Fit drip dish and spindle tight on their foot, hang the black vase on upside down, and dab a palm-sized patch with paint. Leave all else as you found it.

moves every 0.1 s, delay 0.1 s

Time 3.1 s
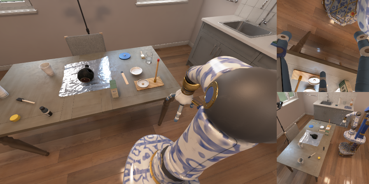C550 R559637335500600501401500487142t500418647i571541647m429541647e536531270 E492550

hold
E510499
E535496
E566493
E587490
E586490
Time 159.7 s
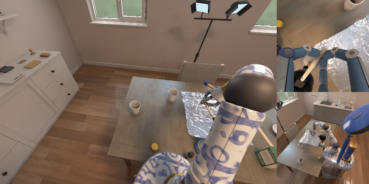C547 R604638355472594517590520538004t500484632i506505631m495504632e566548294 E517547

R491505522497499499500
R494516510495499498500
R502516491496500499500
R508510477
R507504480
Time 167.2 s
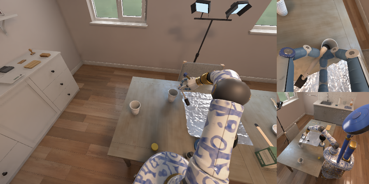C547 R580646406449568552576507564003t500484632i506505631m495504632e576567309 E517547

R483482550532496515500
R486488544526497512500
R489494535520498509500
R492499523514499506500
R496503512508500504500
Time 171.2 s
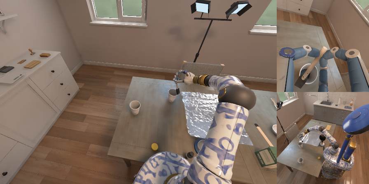C547 R574637413439546564571497571003t500484632i506505631m495504632e583572309 E517547

R508489436473497485500
R508493436472497484500
R508497436472497484500
R509500436473497485500
R510503438476498487500
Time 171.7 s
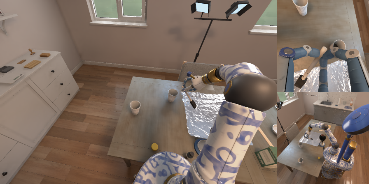C547 R579633378455583531570511571003t500484632i506505631m495504632e568551295 E517547

R511506444480498489500
R512508455485498492500
R511508466490499495500
R509506479
R508504488497499499500
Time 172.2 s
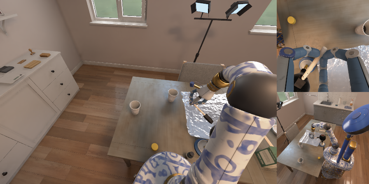C547 R585636352467594507571520568003t500484632i506505631m495504632e562543287 E517547

R514506485
R518508480
R513505485
R503501496
R491497510i482488482m518488481
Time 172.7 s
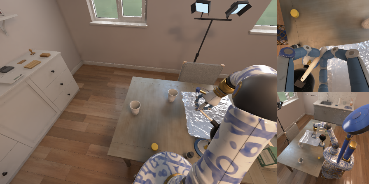C547 R590639345467594506571520568003t500484632i506505631m495504632e564543286 E517547

R483495520499500499500
R484506518497500497500
R491519508494500495500
R506518492
R516510481
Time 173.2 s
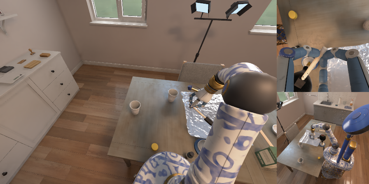C547 R586644350472596499572521566003t500484632i506505631m495504632e562546291 E517547

R513503484
R503500496
R491497511
R483497520499499499500
R484509517496499496500
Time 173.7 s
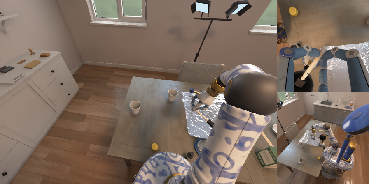C547 R586644350473596499572521567003t500484632i506505631m495504632e562546292 E517547

R492521507494500494500
R507518491496500496500
R517508480
R514501484
R503500496
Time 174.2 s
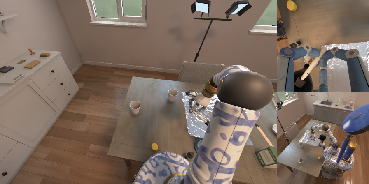C547 R588650347478597493573521566003t500484632i506505631m495504632e561548295 E517547

R490499511
R482499520499500499500
R485508515497499498500e490509515
R494517505496499496500
R508514490497500497500
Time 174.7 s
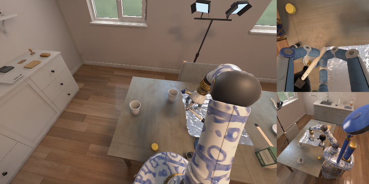C547 R583654352481598489573521565003t500484632i506505631m495504632e559551299 E517547

R518505480
R515500484
R504500495
R490500511
R482501520
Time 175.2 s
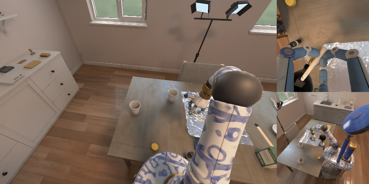C547 R587655347482598489573521565003t500484632i506505631m495504632e560550298 E517547

R485509515497499498500
R495517504496499496500
R509513490497500497500
R518504480
R514499483
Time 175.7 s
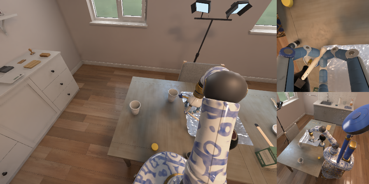C547 R586660349486598484573521565003t500484632i506505631m495504632e558553303 E517547

hold
hold
hold
hold
hold
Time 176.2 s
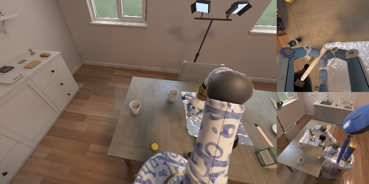C547 R588660346486598484573521564003t500484632i506505631m495504632e559552301 E517547

hold
hold
R490500511
R481503521500500499500
R485514515496499496500
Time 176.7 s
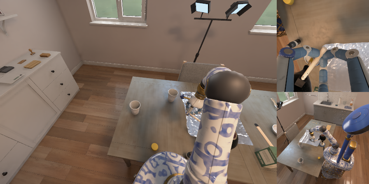C547 R585660350486598484573521564003t500484632i506505631m495504632e558553302 E517547

R496522502493499494500
R510515488
R518503479499500498500
R514497483
R504498496
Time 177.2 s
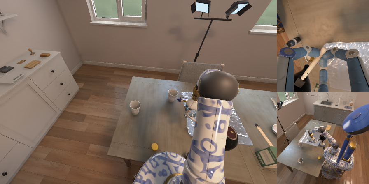C547 R587666346492597478574521564003t500484632i506505631m495504632e557556306 E517547

R491502511
R482504519
R486508513500499500500
R497510501
R511505487
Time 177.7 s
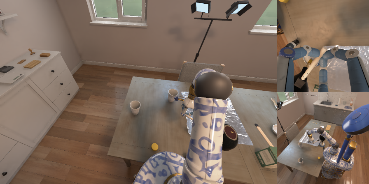C547 R583669351493597477574521564003t500484632i506505631m495504632e555559309 E517547

R519499479
R514497485
R503499496
R490501511
R482504519
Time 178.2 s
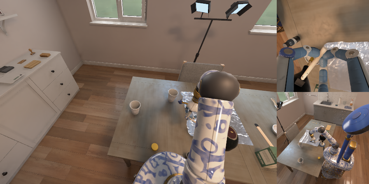C547 R587669346492597477574521564003t500484632i506505631m495504632e558557306 E517547

R486508512500499500500
R497510499500498500500
R511505486
R519499479
R515497485
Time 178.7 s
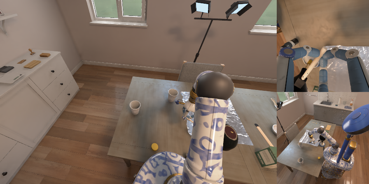C547 R586672346493597477573521565003t500484632i506505631m495504632e557559309 E517547

R504499496
R490502511
R481503520
R484502518
R491498513501500501500
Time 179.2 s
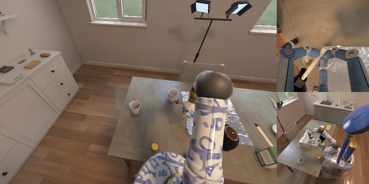C547 R583672349493597477573521565003t500484632i506505631m495504632e557559309 E517547

R494492517505500504500
R493484527509501506500
R492476538514501509500
R493471547520501513500
R495468552524501516500
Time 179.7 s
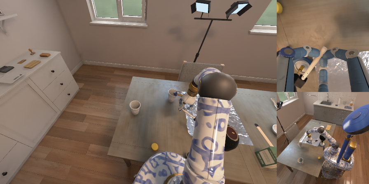C547 R579663367480598497571517569003t500484632i506505631m495504632e561558307 E517547

R496468554527502518500
R495470555530502520500
R495472556532502521500
R495475557532502521500e534519501
R495477558531502521500
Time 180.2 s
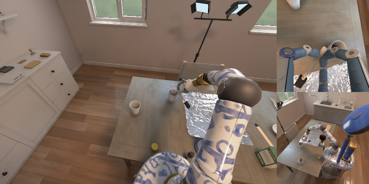C547 R575647398450574544569504572003t500484632i506505631m495504632e577563305 E517547

R496480559530502519500
R497484556528502518500
R497491546522502514500
R498497536516502511500
R499502522510502507500
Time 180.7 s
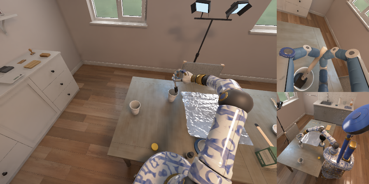C547 R572639425435534568571493570003t500484632i506505631m495504632e589584312 E517547

R500504510
R500502503502501501500
R499501501
hold
hold
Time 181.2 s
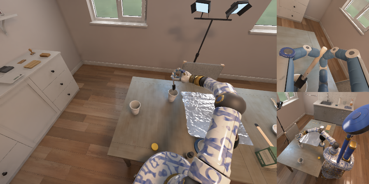C547 R572640428435529571572492569003t500484632i506505631m495504632e589588314 E517547

hold
hold
hold
hold
hold
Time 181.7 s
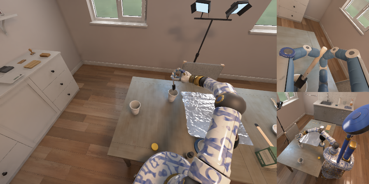C547 R572640428436529571572492569003t500484632i506505631m495504632e590588314 E517547

R500501500
R501504500
R501508499
R501516499
R501524499
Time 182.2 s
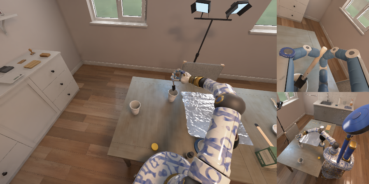C547 R572644428436529571572492569003t500484632i506505631m495504632e590590314 E517547

R501532499
R502537498
R502539498
R502538498
R502533498
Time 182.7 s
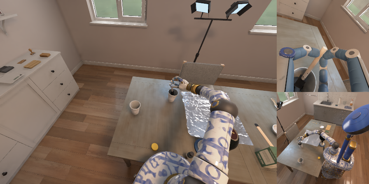C547 R573662427435529570572492569003t500484632i506505631m495504632e592601316 E517547

R502526498
R501518499
R500513499
R500508499
R501503500
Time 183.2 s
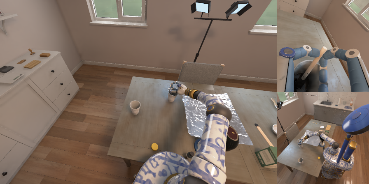C547 R574673426435529570572492569003t500484632i506505631m495504632e593611317 E517547

R501497501
R500492500
R499484500
R498476501
R498467502
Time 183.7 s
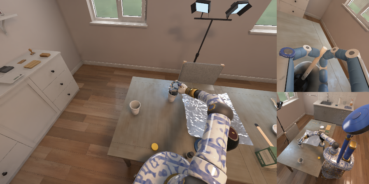C547 R574667427436529571572492569003t500484632i506505631m495504632e593606317 E517547

R498460501
R497454500
R497452497499499499500
R497457486497498497500e492457489
R497464473494497495500
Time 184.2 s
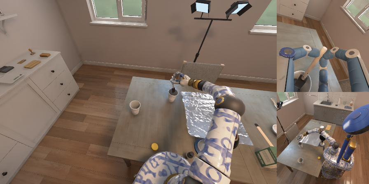C547 R572644425436532570571492570003t500484632i506505631m495504632e590587312 E517547

R497473459490495492500
R497481448487493489500
R497486441484491487500
R497489438482491485500
R498492437480490484500
